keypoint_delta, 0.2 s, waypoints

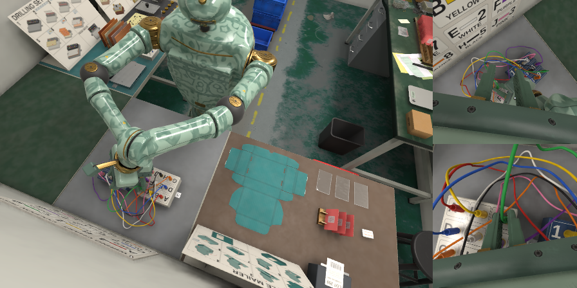R -248 794 199, 4 84 -54, -100 0 -7, 11. L -268 587 171, -56 82 -13, -31 -6 95, 30. Base. Camera 875, 5 89 45, 100 -6 0

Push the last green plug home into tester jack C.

R500500499490501502511501504 L506487500500499501500499501
